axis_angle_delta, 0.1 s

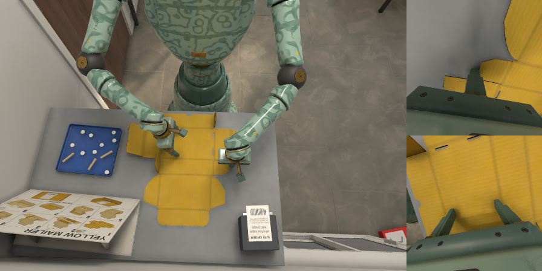R 463 -68 17, -1 31 -95, 100 2 0, 88. L 536 152 12, -1 1 -100, 2 -100 -1, 0. Base. Camera 833 67 1029, -37 -3 -93, -6 100 -1

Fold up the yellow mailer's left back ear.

right position: -0.1 0.1 -1.4; rotation: -0.05 -0.86 0.51 0.1
left position: 0.2 -0.4 0.4; rotation: -0.98 0.15 -0.11 0.5; gripper: 0.0
